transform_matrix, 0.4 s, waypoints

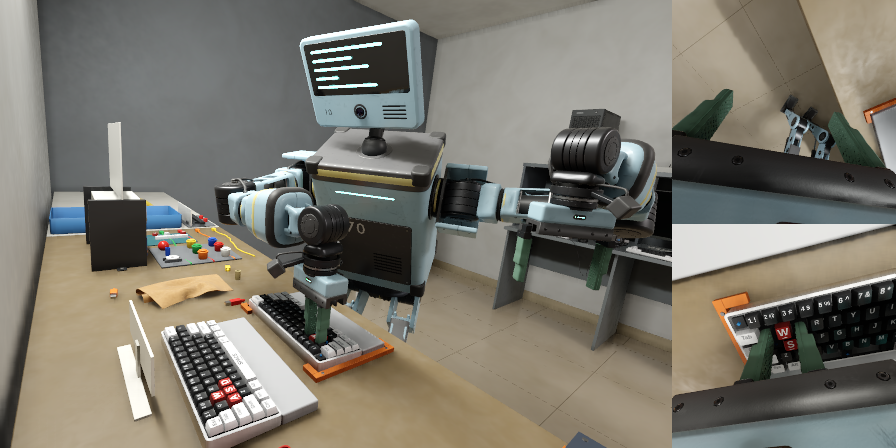R 514 51 46, 0 1 -100, -48 -88 -1, 26. L 401 432 208, 1 0 -100, 34 -94 0, 110. Base. Camera 1053 303 375, -90 -39 -20, -41 91 9
right matrix: 0.878 -0.478 -0.002 0.514 -0.478 -0.878 0.010 0.051 -0.006 -0.007 -1.000 0.046; gripper: 0.026
left matrix: 0.941 0.337 0.008 0.401 0.337 -0.941 0.002 0.432 0.008 0.001 -1.000 0.208; gripper: 0.110
base: 0.000 0.000 0.000

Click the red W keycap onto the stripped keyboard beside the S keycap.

right matrix: 0.879 -0.477 -0.003 0.514 -0.477 -0.879 0.010 0.051 -0.008 -0.007 -1.000 0.050; gripper: 0.022
left matrix: 0.941 0.337 0.008 0.401 0.337 -0.941 0.002 0.432 0.008 0.001 -1.000 0.209
